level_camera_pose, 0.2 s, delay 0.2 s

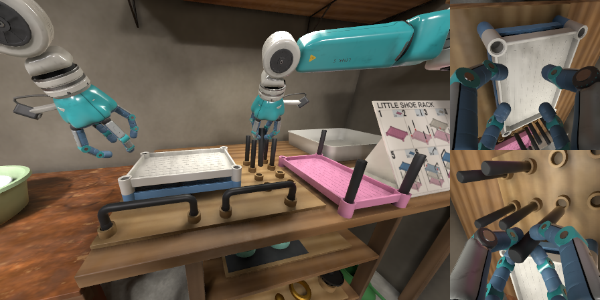R 114 108 453, 2 87 49, -71 36 -60, 15, tips 0 -12 123, 16 0 123, 0 17 123, -14 0 122. L -237 99 325, 9 87 49, -85 -18 49, 50, tips 0 32 123, 32 0 123, 0 -32 123, -32 0 123. Base. Head -21 20. Camera 279, 0 34 94, 100 0 0
R529527363502587549429536440015t500500500i500500500m500500500r500500500 L441525331509587549415482549050t500500500i500500500m500500500r500500500 B500500500 E500500

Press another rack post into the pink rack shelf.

R528524363502587549429536439000t500515492i478501488m501478487r518501490 L441525331509587549415482549051t500501500i500500499r499500500
